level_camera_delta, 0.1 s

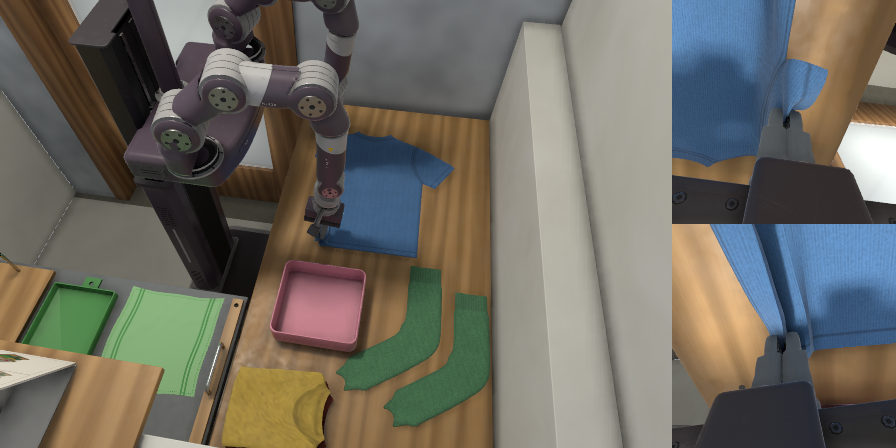R -53 1120 729, -15 99 1, 98 15 -16, 5. L -39 1080 1024, -11 99 4, -98 -12 17, 4. Base. Camera 1957, -1 83 56, 100 1 0

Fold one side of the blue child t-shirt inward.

R511493498501500507502 L528486495501500506498 B500500500
